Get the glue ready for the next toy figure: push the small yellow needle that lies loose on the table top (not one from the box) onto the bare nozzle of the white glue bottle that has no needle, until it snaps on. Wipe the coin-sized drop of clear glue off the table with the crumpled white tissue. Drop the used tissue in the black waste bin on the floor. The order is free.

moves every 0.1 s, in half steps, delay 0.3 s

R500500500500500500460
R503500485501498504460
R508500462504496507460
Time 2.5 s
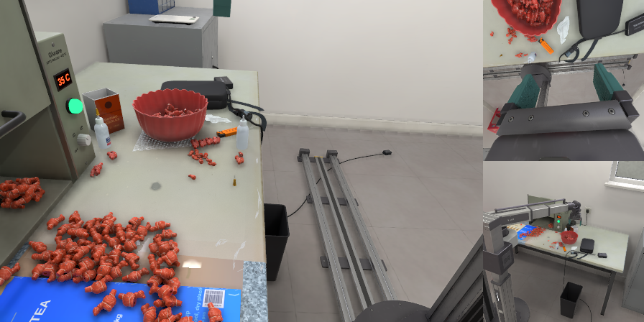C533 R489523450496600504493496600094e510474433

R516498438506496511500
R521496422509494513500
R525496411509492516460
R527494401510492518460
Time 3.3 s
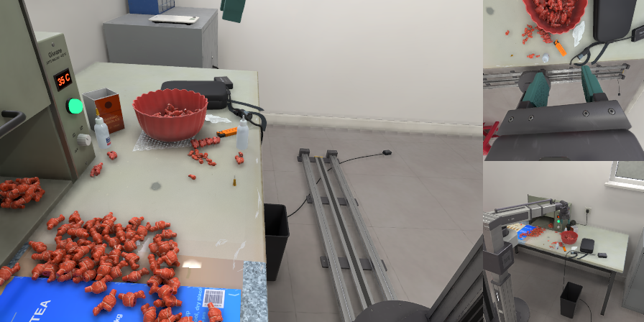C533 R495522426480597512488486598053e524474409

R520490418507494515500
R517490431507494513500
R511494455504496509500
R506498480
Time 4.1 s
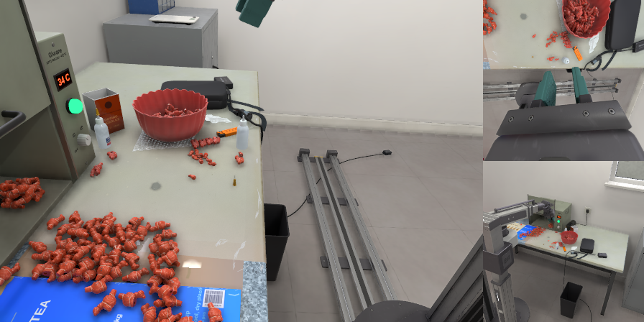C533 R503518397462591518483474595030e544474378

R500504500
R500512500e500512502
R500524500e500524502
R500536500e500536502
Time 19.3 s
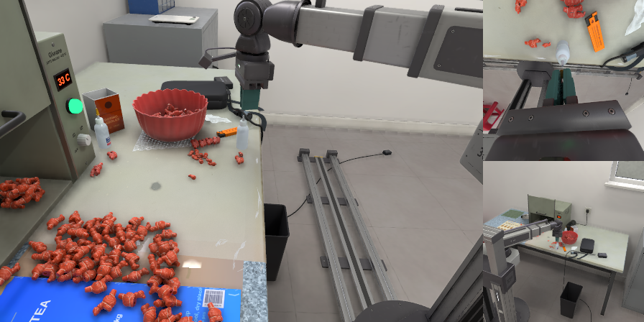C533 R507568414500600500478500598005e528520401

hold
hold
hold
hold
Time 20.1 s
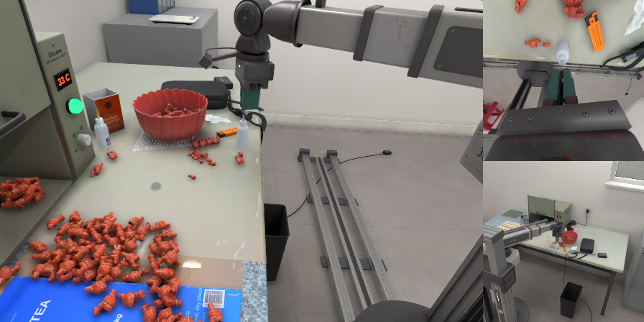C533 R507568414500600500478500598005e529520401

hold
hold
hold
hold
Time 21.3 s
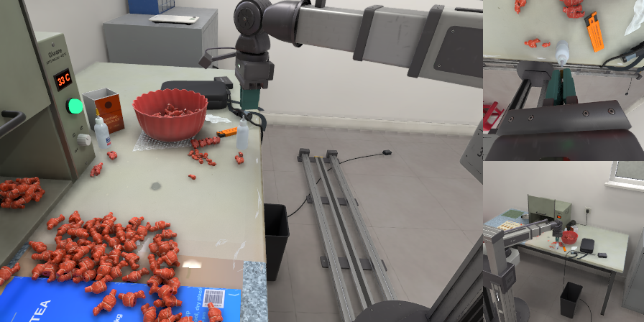C533 R507568414500600500478500598005e528520401

R504500497
hold
hold
hold
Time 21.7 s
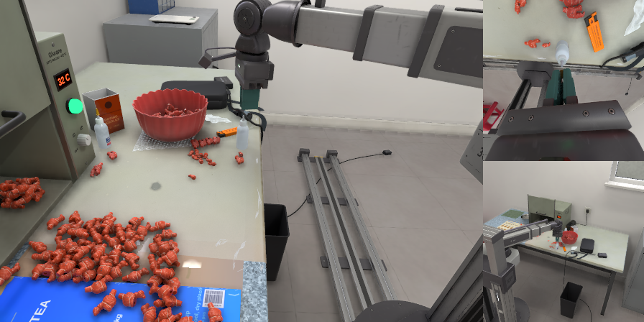C533 R507568414500600500478500598005e528520401

hold
hold
hold
hold
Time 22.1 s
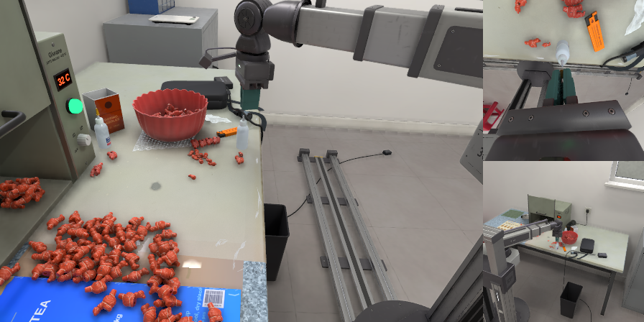C533 R507568414500600500478500598005e529520401

hold
R500500498
R501500496
R500500498
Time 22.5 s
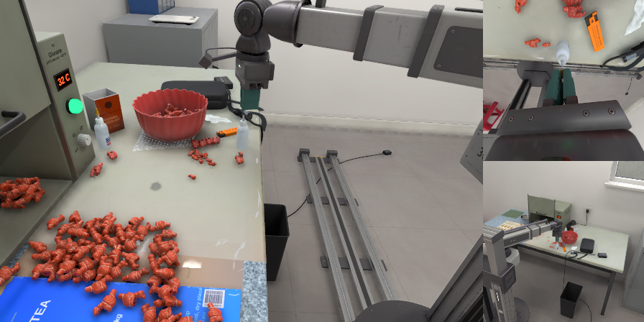C533 R507568414500600500478500598005e529520401

R499500504
hold
hold
hold
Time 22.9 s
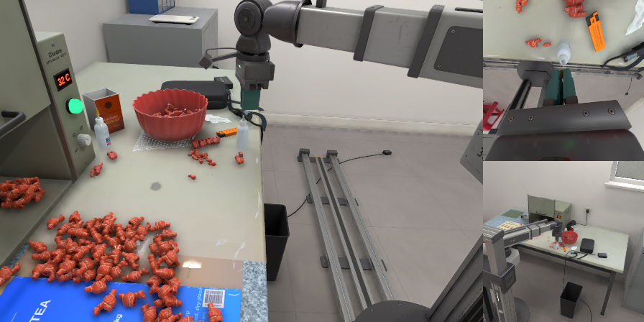C533 R507568414500600500478500598005e529520401

hold
hold
hold
hold
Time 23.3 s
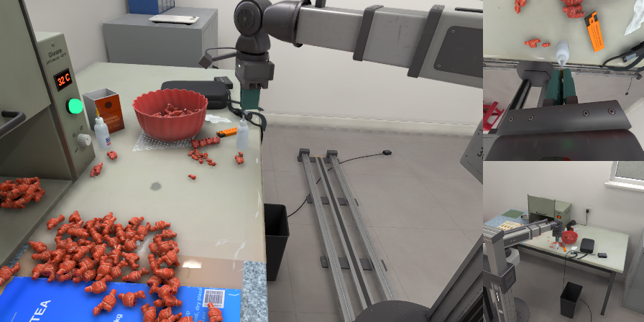C533 R507568414500600500478500598005e528520401

hold
R500504500
R500514500e500514500
R500524500e500524500
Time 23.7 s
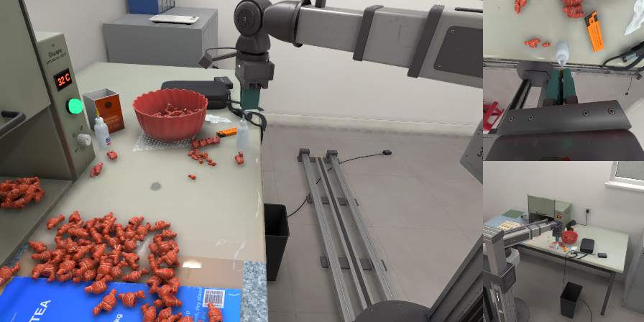C533 R507568414500600500478500598005e528520401

R500524500e500524500
R500514500e500514500
hold
hold
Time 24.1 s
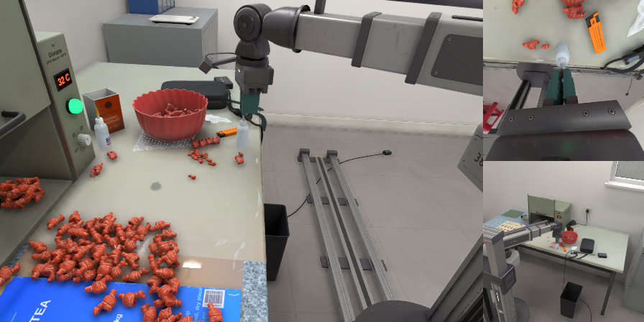C533 R507572414500600500478500598005e528522401

hold
hold
R500494500e498494498
R500486500e498484498
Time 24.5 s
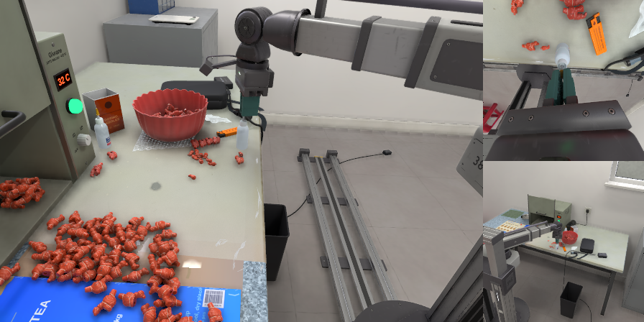C533 R507573414499600500478500598005e529524401

R500480500e498480500
hold
hold
hold
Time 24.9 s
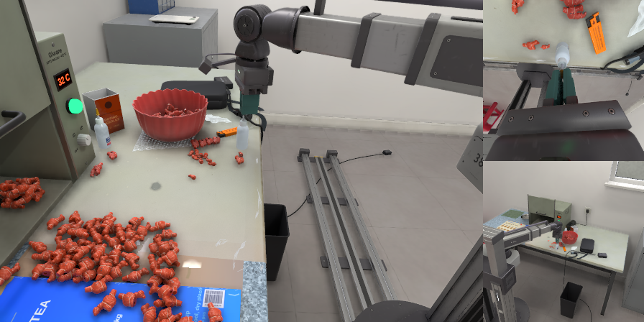C533 R507571414500600500478500598005e529523401

hold
hold
hold
hold
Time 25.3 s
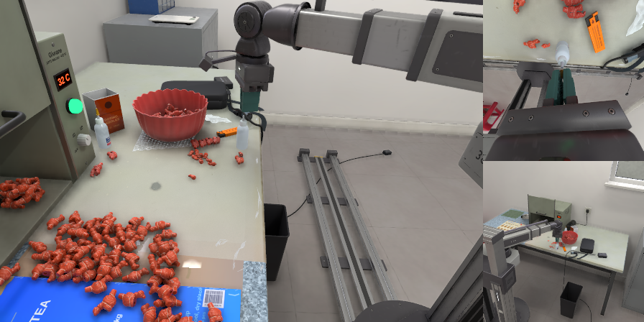C533 R507570414500600500478500598005e529521401

hold
hold
hold
R500506500
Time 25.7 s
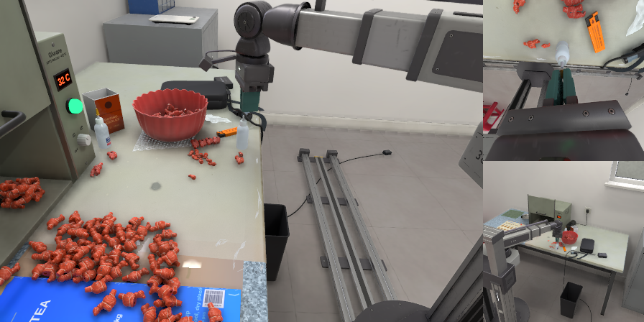C533 R507570414500600500478500598005e529521401

R500514500e500514500
R500518500e500518500
R500512500e500512500
hold
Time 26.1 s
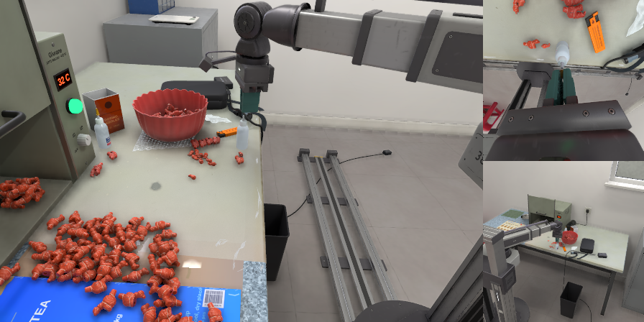C533 R507571414500600500478500598005e529521401

hold
hold
R500504500
R500510500
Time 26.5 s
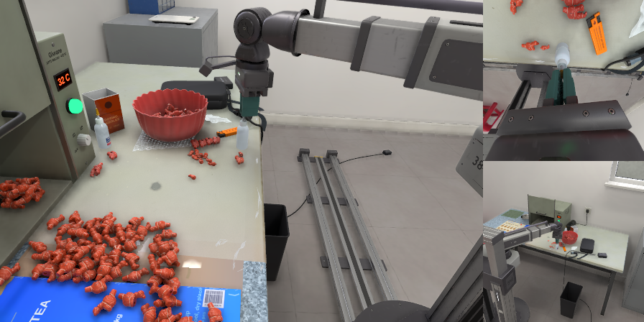C533 R507573414500600500478500598005e529524401

R500510500
hold
hold
hold
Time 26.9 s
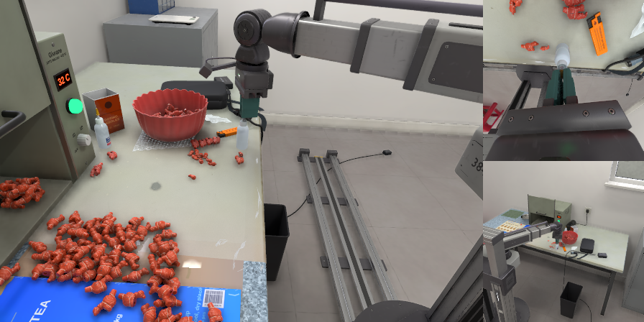C533 R507574414500600500478500598005e529525401

R500500500
R500494500
R500492500
R500494500
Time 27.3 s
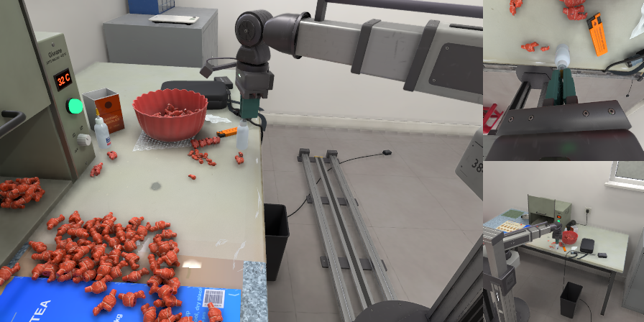C533 R507574414499600500478500598005e529525401

hold
hold
hold
hold
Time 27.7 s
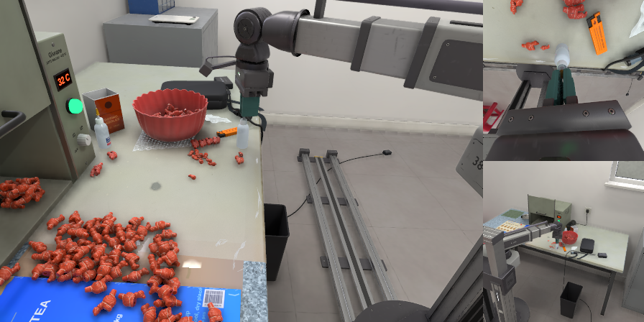C533 R507573414500600500478500598005e529524401

hold
hold
hold
hold
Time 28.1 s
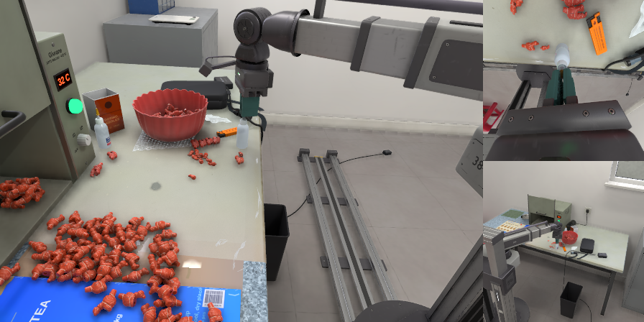C533 R507573414500600500478500598005e529524401

hold
R500502500
R500506500
R500506500
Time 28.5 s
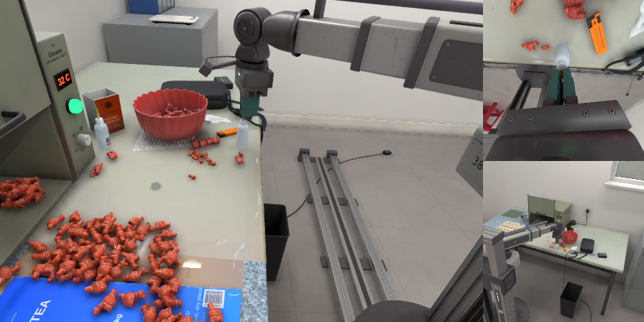C533 R507573414500600500478500598005e529524401

R500504500
hold
hold
hold
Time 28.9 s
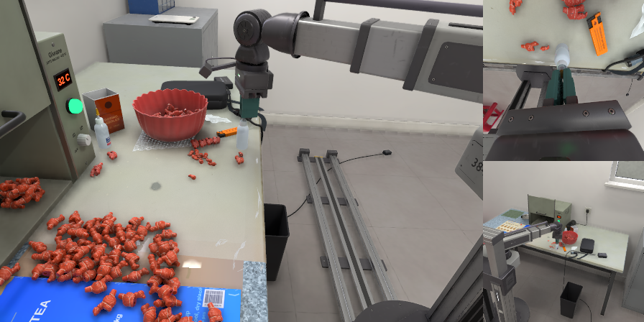C533 R507574414500600500478500598005e529525401

R500500502500500500519
hold
hold
hold
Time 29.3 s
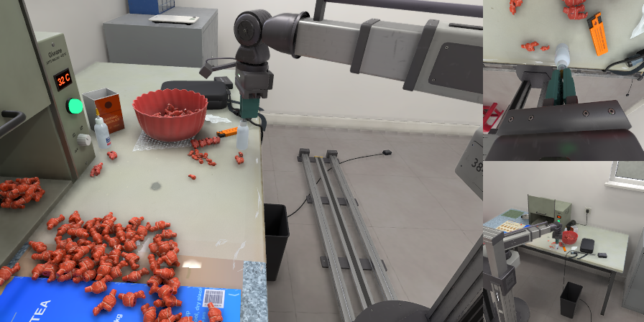C533 R507574414500600500478500598005e529525401

hold
hold
hold
hold
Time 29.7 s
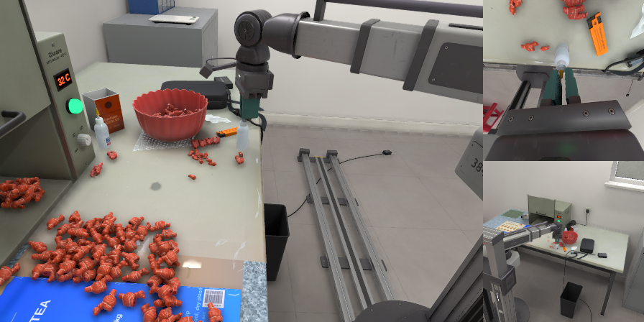C533 R507574414500600500478500598014e529525401

hold
hold
R500498500
R500488500e500488498
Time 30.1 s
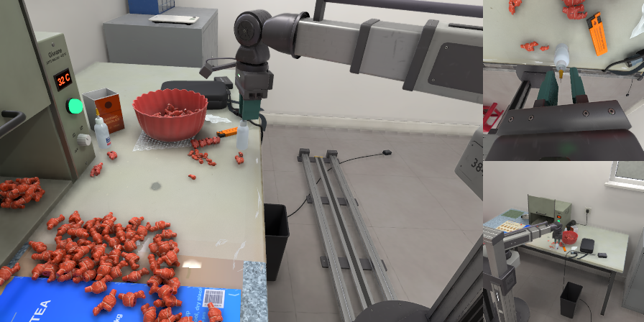C533 R507574414500600500478500598024e529525401

R500474500e500474498
R500462500e500462498
R500460500e500460500
R500470500e500470500
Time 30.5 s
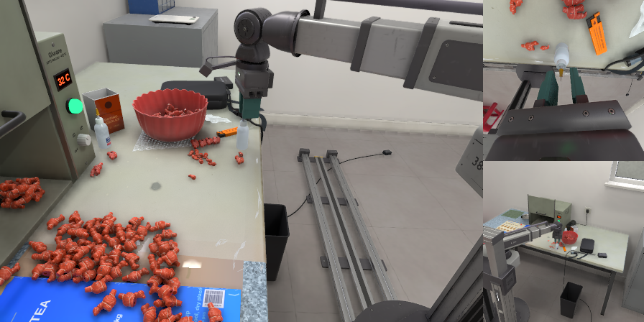C533 R507572414500600500478500598024e529524401

hold
hold
hold
hold
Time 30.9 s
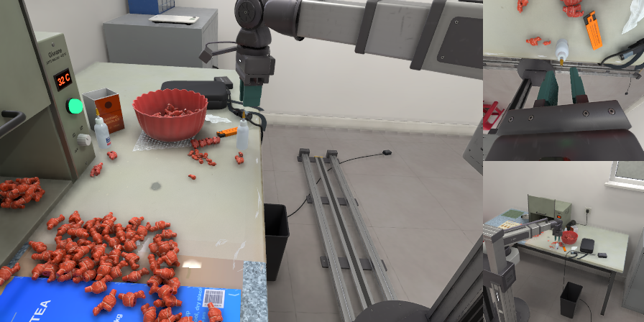C533 R507565414500600500478500598024e529517401

R486500521499504506500
R473500546499512515500
R460498565500516520500
R453496577499520527500
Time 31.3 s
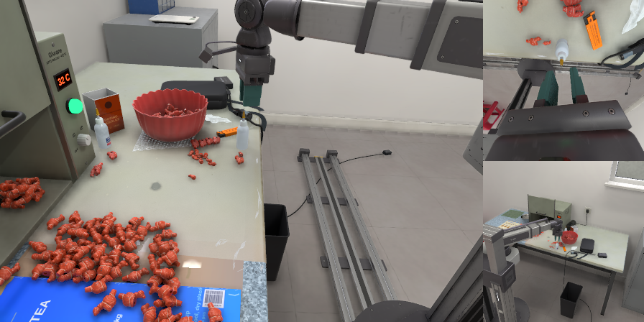C533 R507565415499600500478500598024e529517401

R448494586500522529500
R447490590500524529500
R447488590500524531500
R450486586500522529500
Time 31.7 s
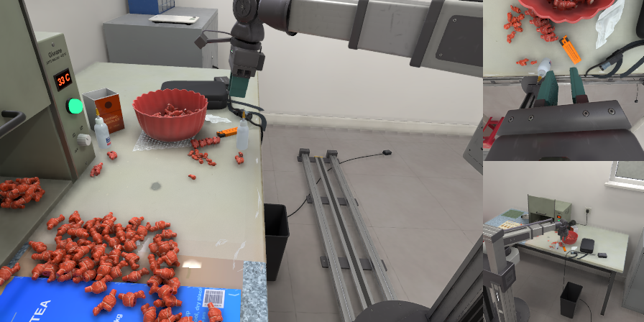C533 R498565429484599500491499600024e527517412

R460486572501518524500
R467486556500514518500
R480490533500508512500
R492496512
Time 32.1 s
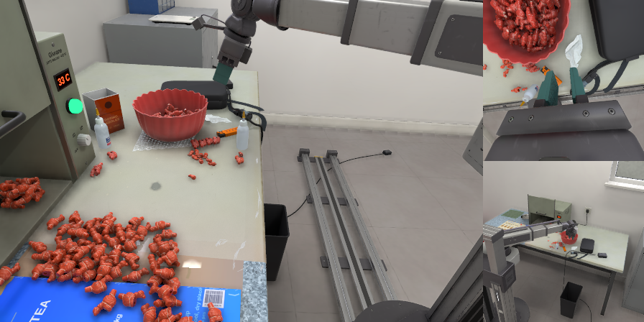C533 R487563447464593503507499600024e524517428

hold
hold
hold
R500504500
